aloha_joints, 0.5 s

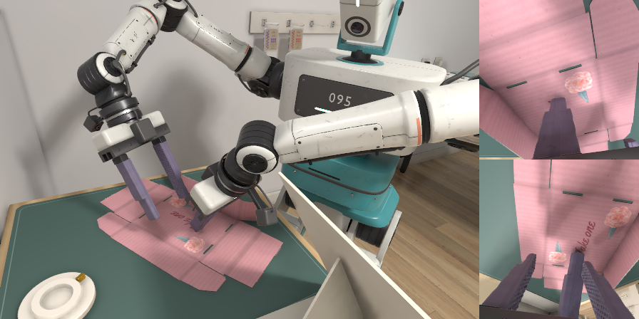R joints -45 139 34 92 -22 60 -81, 477 -181 75, -5 53 -85, -100 -8 1, 70. L joints 114 4 -118 86 -44 41 -36, 438 -140 18, -4 -50 -86, 99 -10 1, 0. Torso joints 208. Base. Camera 779 184 433, -72 -49 -49, -59 80 6
[1.983, 0.075, -2.068, 1.509, -0.776, 0.713, -0.634, 0.00, -0.790, 2.420, 0.586, 1.611, -0.389, 1.054, -1.419, 0.54, 0.208, 0.000, 0.000, 0.000]

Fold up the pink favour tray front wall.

[1.970, 0.065, -2.074, 1.504, -0.778, 0.712, -0.636, 0.00, -1.003, 2.539, 0.650, 1.332, -0.331, 1.126, -1.497, 0.54, 0.208, 0.000, 0.000, 0.000]
